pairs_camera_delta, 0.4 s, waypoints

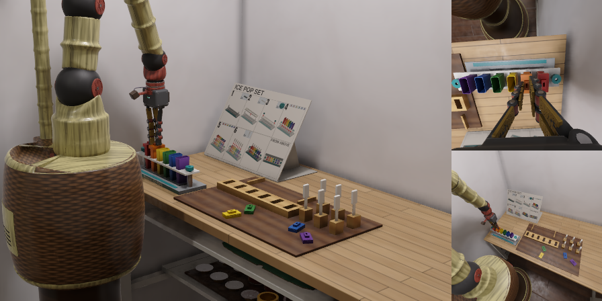R -237 -38 2434, 0 96 28, -59 -22 77, 11. Base. Camera 767, 0 -96 -28

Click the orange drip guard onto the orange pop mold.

position x=-2 y=+12 z=+1 rotation rx=+0.5 ry=+0.0 rz=+0.1 grip=-5 | base forward=+0 left=+0 turn_left=+0.0
